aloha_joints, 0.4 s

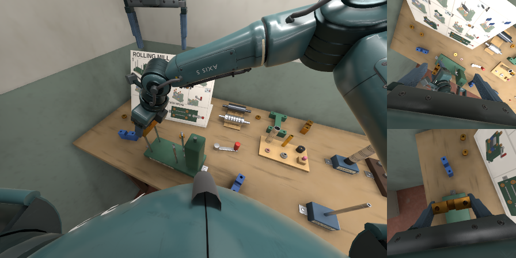R joints 113 -5 -110 90 -76 45 22, 404 185 149, 15 41 -90, 94 -34 0, 76. L joints 126 19 -103 65 -60 104 -134, 509 119 366, 0 1 -100, 0 -100 -1, 110. Torso joints 405. Base. Head 4 48. Camera 108 5 471, 67 5 -74, 7 -100 0
[2.193, 0.335, -1.789, 1.132, -1.042, 1.822, -2.344, 1.00, 1.969, -0.089, -1.921, 1.566, -1.323, 0.788, 0.384, 0.69, 0.405, 0.000, 0.000, 0.000, 0.068, 0.839]

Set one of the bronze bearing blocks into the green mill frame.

[2.192, 0.335, -1.789, 1.131, -1.042, 1.822, -2.344, 1.00, 1.928, -0.100, -1.916, 1.518, -1.282, 0.823, 0.331, 0.59, 0.405, 0.000, 0.000, 0.000, 0.068, 0.837]
